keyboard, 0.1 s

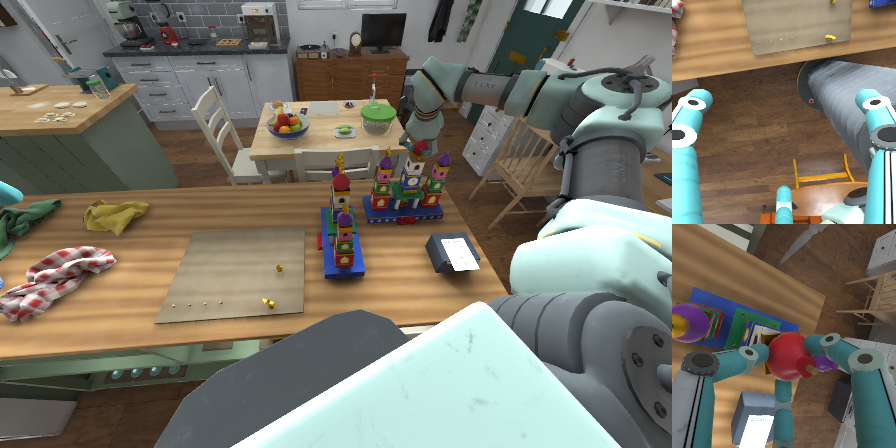R 264 377 638, 24 88 41, 97 -22 -10, 39, tips 0 -25 144, 30 13 147, -22 12 145. L -384 139 119, 0 100 0, 90 0 44, 142, tips 0 82 147, 71 -41 147, -71 -41 147. Base. Head -26 49. Camera 671, 0 76 65, 100 0 0

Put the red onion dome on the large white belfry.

R> f3 x15
